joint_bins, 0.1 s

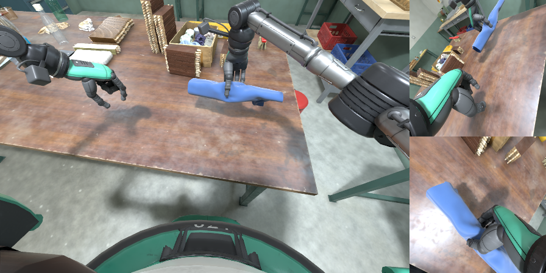R joints 80 14 -70 61 68 -96 44, 551 -47 154, -57 1 -82, 82 -2 -57, 28, tips 20 18 125, 19 63 127, 4 58 127, -13 55 122, -28 52 109. L joints 30 84 -25 114 99 -58 -23, 444 304 194, -1 0 -100, -70 72 0, 20, tips 15 -22 124, 16 -72 125, 6 -43 74, -10 -41 66, -21 -39 60. Torso joints 284. Base. Head 4 52. Camera 110 5 526, 55 4 -83, 6 -100 -1

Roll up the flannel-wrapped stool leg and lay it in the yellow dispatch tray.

128 129 128 130 128 128 129 34 128 128 128 128 128 128 128 128 128 128 128 128 128 128 128 127 130 128 129 129 129 128 54 128 128 128 128 128 128 128 128 128 128 128 128 128 128 128 128 128 131 129 128 128
